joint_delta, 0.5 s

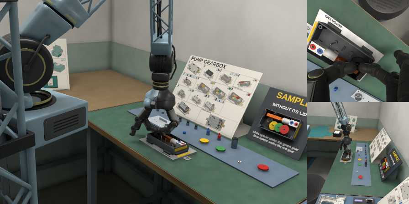R joints 28 39 21 125 -41 23 -78, 567 -100 47, -1 -3 -100, -27 96 -3, 4, tips 0 -15 158, 30 95 176, 0 12 160, -30 100 175. Torso joints 539. Camera -465 -759 579, 79 53 -32, 57 -82 5

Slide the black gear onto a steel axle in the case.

R491510489498492490508497t500505498i500500500m500493496r500500500
